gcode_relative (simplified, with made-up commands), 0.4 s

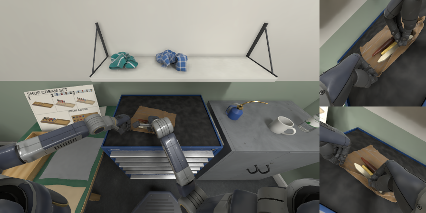R 462 66 996, 1 26 -97, 100 7 3, 0, tips 14 44 125, 20 51 126, 4 47 126, -13 47 121, -28 49 110. L 482 198 977, 5 -8 -100, -91 40 -8, 0, tips 14 -39 125, 20 -49 125, 4 -49 126, -13 -47 122, -28 -49 109. Base. Head 0 46. Camera 113 2 1549, 70 0 -72, 0 -100 0

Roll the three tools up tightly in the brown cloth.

T1 G91 G1 X0.2 Y0.0 Z0.9 A-1.2 B-0.1 C-1.3 S0.0
T1 M100 (thumb) -0.5 -12.0 3.3
T1 M100 (index) 0.7 9.1 2.9
T1 M100 (middle) -1.0 8.9 2.1
T1 M100 (ring) 0.0 5.1 0.5
T1 M100 (little) -0.6 5.0 0.0
T2 G91 G1 X-1.1 Y1.3 Z16.6 A-0.8 B0.3 C-1.0 S0.0
